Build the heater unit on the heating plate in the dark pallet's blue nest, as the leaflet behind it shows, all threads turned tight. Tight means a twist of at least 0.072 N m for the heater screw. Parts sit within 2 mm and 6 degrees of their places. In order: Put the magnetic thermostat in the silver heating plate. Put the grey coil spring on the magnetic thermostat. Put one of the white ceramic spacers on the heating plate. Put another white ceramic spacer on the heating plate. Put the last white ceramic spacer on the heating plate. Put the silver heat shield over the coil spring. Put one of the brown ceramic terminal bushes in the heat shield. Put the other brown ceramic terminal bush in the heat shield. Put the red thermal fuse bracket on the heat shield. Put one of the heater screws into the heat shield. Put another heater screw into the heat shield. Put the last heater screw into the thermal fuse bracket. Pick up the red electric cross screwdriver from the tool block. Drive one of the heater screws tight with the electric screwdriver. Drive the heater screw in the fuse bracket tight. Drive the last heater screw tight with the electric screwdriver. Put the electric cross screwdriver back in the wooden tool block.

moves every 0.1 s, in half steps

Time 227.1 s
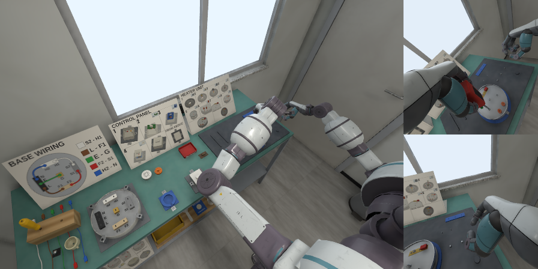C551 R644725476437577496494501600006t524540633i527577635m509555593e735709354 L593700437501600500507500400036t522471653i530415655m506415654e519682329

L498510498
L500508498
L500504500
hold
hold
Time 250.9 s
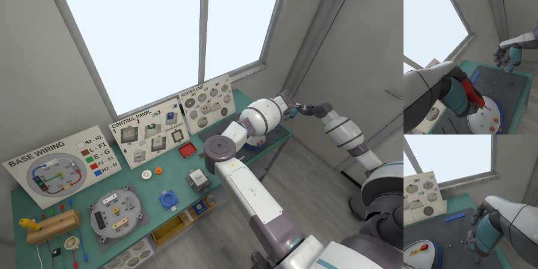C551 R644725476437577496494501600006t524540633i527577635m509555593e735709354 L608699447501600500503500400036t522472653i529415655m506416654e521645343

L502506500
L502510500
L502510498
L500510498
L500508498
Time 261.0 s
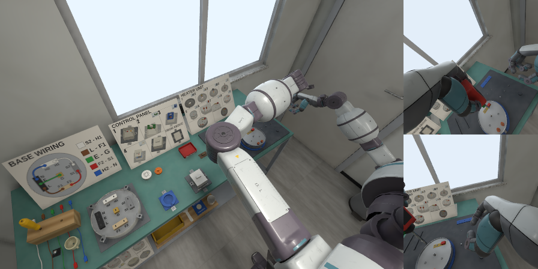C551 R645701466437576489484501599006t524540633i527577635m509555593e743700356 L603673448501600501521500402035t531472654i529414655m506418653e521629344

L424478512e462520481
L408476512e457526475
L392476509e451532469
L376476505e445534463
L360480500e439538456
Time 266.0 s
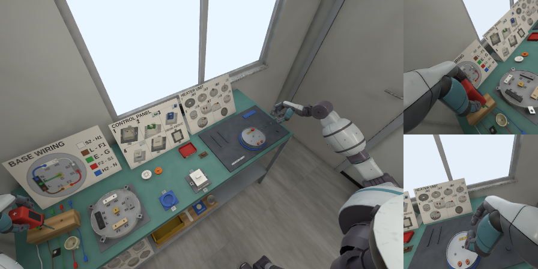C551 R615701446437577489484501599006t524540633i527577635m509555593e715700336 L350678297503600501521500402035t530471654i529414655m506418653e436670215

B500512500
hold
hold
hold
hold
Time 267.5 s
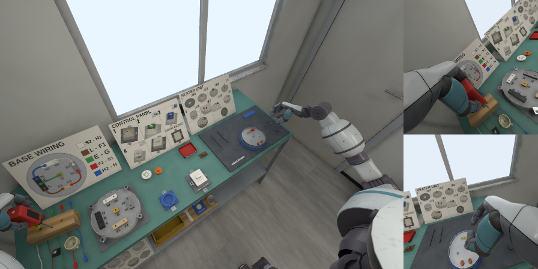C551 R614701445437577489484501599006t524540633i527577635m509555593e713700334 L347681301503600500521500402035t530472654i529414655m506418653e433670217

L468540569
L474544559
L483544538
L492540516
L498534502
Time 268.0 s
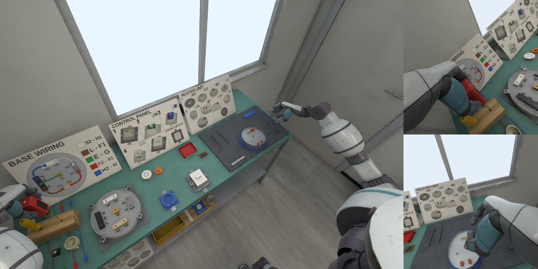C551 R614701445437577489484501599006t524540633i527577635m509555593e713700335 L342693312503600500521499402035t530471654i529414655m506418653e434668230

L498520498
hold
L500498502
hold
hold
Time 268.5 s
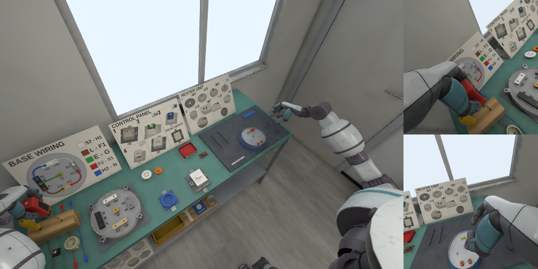C551 R614701445437577489484501599006t524540633i527577635m509555593e713700334 L342695312503600500521500402035t530471654i529414655m506418653e434669230

hold
L500500498
L500504498
L500508500
L500510500
L500510500
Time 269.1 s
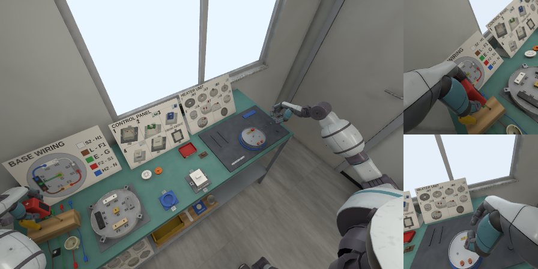C551 R614701445437577489484501599006t524540633i527577635m509555593e713700334 L342697312503600500521500402035t530471654i529414655m506418653e434670230

L500510498
L500510500m500505499
L500510500
L500508500
L500508500
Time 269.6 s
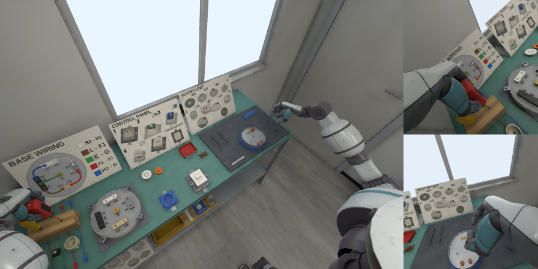C551 R614701445437577489484501599006t524540633i527577635m509555593e713700334 L341700312503600500521500402035t530471654i529414655m506418654e435671229

L502508500
L502510500
L502510500
L500510500
L500506500
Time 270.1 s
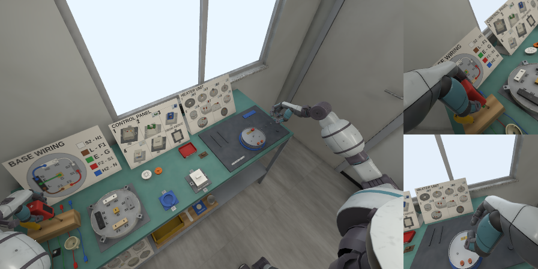C551 R614701445437577489484501599006t524540633i527577635m509555593e713700334 L341703312503600500521500402035t529471654i529414655m506418654e435673229

hold
L502498500
hold
hold
L500506500
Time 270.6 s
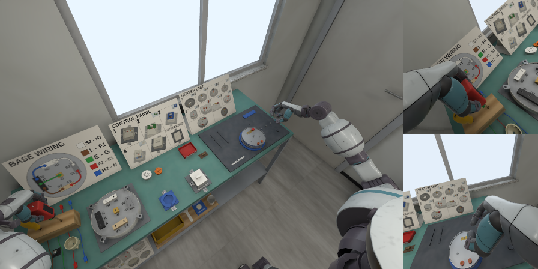C551 R614701445437577489484501599006t524540633i527577635m509555593e713700334 L341704312503600500521500402035t529471654i529414655m506418654e435673229

L500518500
L502528500
L502530500
L500530500
L500530500
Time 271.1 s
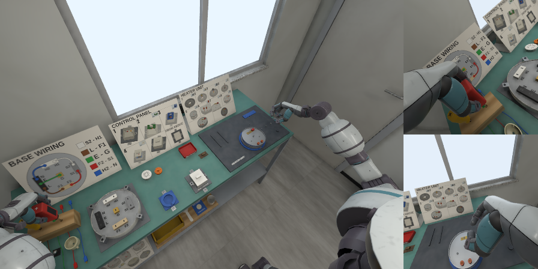C551 R614701445437577489484501599006t524540633i527577635m509555593e713700334 L341710312503600500521500402035t529471654i529414655m506418654e436675229

L500522500
hold
hold
hold
hold
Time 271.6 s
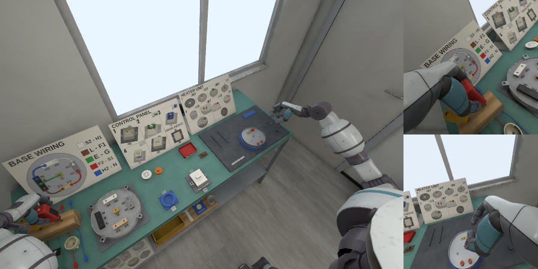C551 R614701445437577489484501599006t524540633i527577635m509555593e713700334 L341714312503600500521500402035t529471654i529414655m506418654e437676229

hold
L502502500
L502506500
L500510500
L500506500
L502498500
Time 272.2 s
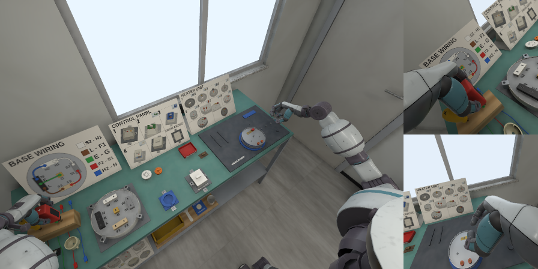C551 R614701445437577489484501599006t524540633i527577635m509555593e713700334 L341715312503600500521500402035t529471654i529414655m506418654e437677229

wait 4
L500498500
L500500500t501478494i500517495m500504498
Lt500492499i500507499m500502500
Lt500501500i500499500m500499500
hold
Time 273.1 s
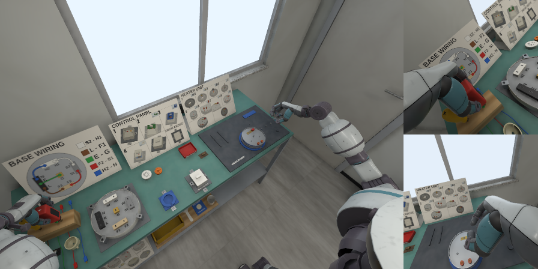C551 R614701445437577489484501599006t524540633i527577635m509555593e713700334 L342715312503600500521500402037t529473654i529413655m506418654e437677229

Li500499500m500499500
Lt500500499i500499500m500499500
Lt500502500i500498500m500497500
Lt498506500i500494500m500492500
Lt495508500i500491499m500489500
Lt494509500i500490500m500488501
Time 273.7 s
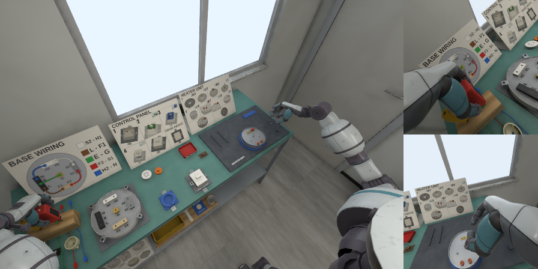C551 R614701445437577489484501599006t524540633i527577635m509555593e713700334 L342715312503600500521500402054t526480653i529404654m506407654e437677229

R500500500 Lt495509500i501490500m500488500
Lt497509500i501491500m500489500
Lt498505500i500495500
hold
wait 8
L500496500
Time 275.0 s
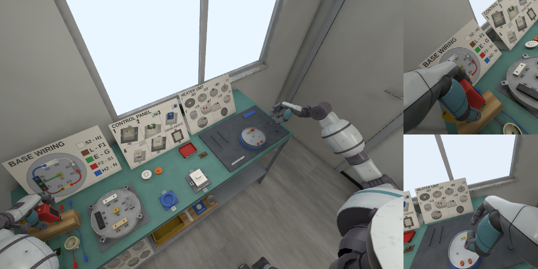C551 R614701445437577489484501599006t524540633i527577635m509555593e713700334 L342715312503600500521500402075t522490654i529394655m506394654e437677229

L500476500
L500450500
L500428500500500502500
L500420500
L502416500
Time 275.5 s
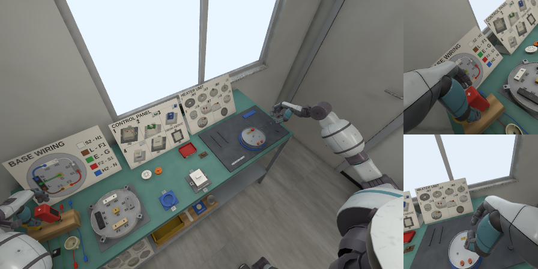C551 R614701445437577489484501599006t524540633i527577635m509555593e713700334 L342702312502600500521500402075t522490654i529394655m506394654e435673229

L500416500
L500428500
L500440500
L500464500
hold
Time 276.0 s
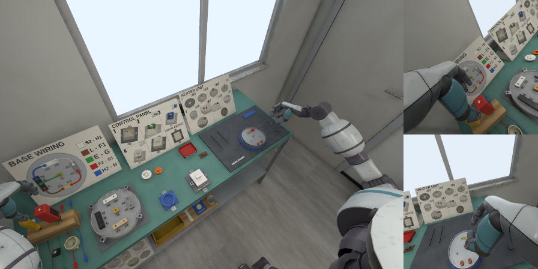C551 R614701445437577489484501599006t524540633i527577635m509555593e713700334 L342685312502600500521500402075t522490654i529394655m506394654e433666230

hold
L498500500
hold
hold
hold
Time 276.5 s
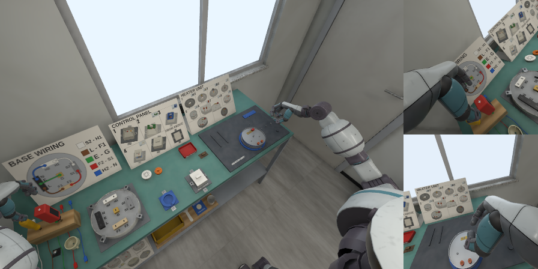C551 R614701445437577489484501599006t524540633i527577635m509555593e713700334 L342685312502600500521500402075t522490654i529394655m506394654e433665231

hold
hold
hold
hold
hold
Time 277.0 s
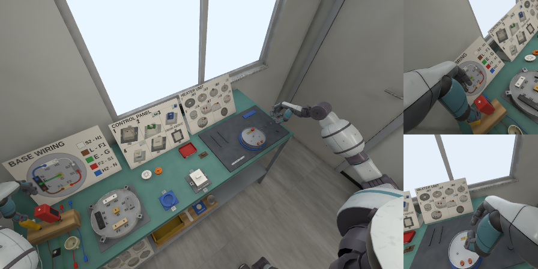C551 R614701445437577489484501599006t524540633i527577635m509555593e713700334 L342685312502600500521500402075t522490654i529394655m506394654e433665231

done
